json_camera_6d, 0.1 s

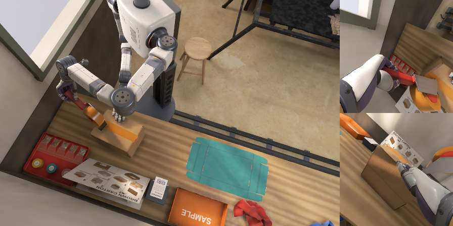R -289 -10 1389, -10 68 73, -7 72 -69, 29, tips 55 104 75, 27 143 97, 4 153 101, -18 145 97, -40 123 85. L -500 -79 1127, 17 83 53, 81 18 -55, 15, tips 8 -31 123, 17 -60 125, 3 -63 127, -12 -54 120, -27 -56 109. Base. Camera 2241, 6 -38 -92
{"right": {"position": [-0.289, -0.010, 1.389], "rotation": [0.992, 0.121, 0.020, -0.074, 0.722, -0.688], "gripper": 0.029, "thumb": [0.055, 0.104, 0.075], "index": [0.027, 0.143, 0.097], "middle": [0.004, 0.153, 0.101], "ring": [-0.018, 0.145, 0.097], "little": [-0.040, 0.123, 0.085]}, "left": {"position": [-0.500, -0.079, 1.127], "rotation": [0.557, -0.527, 0.642, 0.812, 0.184, -0.555], "gripper": 0.015, "thumb": [0.008, -0.031, 0.123], "index": [0.017, -0.060, 0.125], "middle": [0.003, -0.063, 0.127], "ring": [-0.012, -0.054, 0.120], "little": [-0.027, -0.056, 0.109]}, "base": [0.000, 0.000, 0.000]}

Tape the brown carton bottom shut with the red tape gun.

{"right": {"position": [-0.290, -0.008, 1.400], "rotation": [0.993, 0.120, 0.018, -0.080, 0.757, -0.648], "gripper": 0.014, "thumb": [0.055, 0.104, 0.075], "index": [0.026, 0.139, 0.102], "middle": [0.004, 0.140, 0.113], "ring": [-0.017, 0.142, 0.101], "little": [-0.040, 0.123, 0.085]}, "left": {"position": [-0.506, -0.093, 1.136], "rotation": [0.505, -0.541, 0.673, 0.846, 0.156, -0.509], "gripper": 0.000, "thumb": [0.024, -0.069, 0.105], "index": [0.020, -0.036, 0.114], "middle": [0.004, -0.047, 0.119], "ring": [-0.011, -0.050, 0.118], "little": [-0.027, -0.056, 0.109]}, "base": [0.000, 0.000, 0.000]}
